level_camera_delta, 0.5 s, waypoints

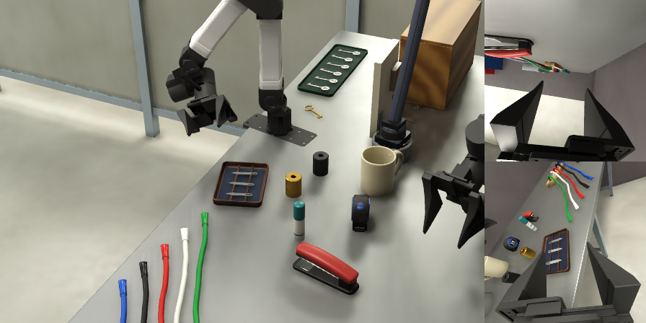R -132 1047 1651, 9 40 -91, -95 32 5, 75. L 360 1042 1220, -60 44 -67, 72 -7 -69, 75. Camera 1162, -2 57 82, 100 4 0

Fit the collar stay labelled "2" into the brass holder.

R504501498503485511500
